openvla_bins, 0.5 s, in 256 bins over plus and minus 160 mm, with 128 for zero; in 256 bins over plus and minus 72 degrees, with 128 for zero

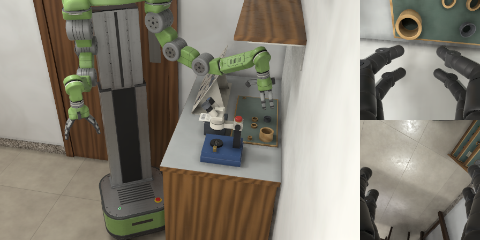R -462 58 1819, 1 84 54, 96 -17 24, 126, tips 18 -74 147, 18 74 147, -18 74 147, -18 -74 147. L 432 -80 1886, 25 84 49, 15 -53 84, 43, tips 19 30 147, 18 -30 147, -18 -29 147, -18 29 147. Base. Camera 1155, -1 -84 -54

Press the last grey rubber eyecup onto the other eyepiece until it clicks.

128 128 128 128 128 128 255 128 128 128 128 128 128 128 128 128 128 128 128 158 147 217 131 118 139 88 128 128 128 128 128 128 128 128 128 128 128 128 128 128 128
